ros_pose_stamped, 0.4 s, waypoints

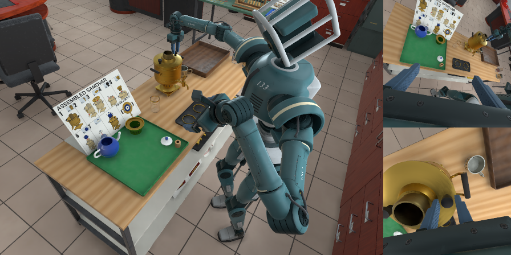R 358 -705 272, -1 0 -100, -73 -68 0, 32. L 373 171 533, 28 -69 -66, -69 -62 36, 110. Base. Camera 514 726 1056, -15 -68 -72, -99 14 7
right_pose: {position: {x: 0.3578, y: -0.7045, z: 0.2720}, orientation: {x: -0.918, y: 0.397, z: 0.004, w: 0.001}}
right_gripper: {position: 0.0317}
left_pose: {position: {x: 0.3731, y: 0.1715, z: 0.5330}, orientation: {x: 0.859, y: -0.306, z: 0.272, w: 0.307}}
left_gripper: {position: 0.1100}
base: {forward: 0.0000, left: 0.0000, turn_left: 0.000}

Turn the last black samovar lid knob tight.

right_pose: {position: {x: 0.3579, y: -0.7044, z: 0.2720}, orientation: {x: -1.000, y: -0.021, z: 0.004, w: 0.002}}
right_gripper: {position: 0.0312}
left_pose: {position: {x: 0.3730, y: 0.1715, z: 0.5330}, orientation: {x: 0.859, y: -0.306, z: 0.272, w: 0.307}}
base: {forward: 0.0000, left: 0.0002, turn_left: 0.000}
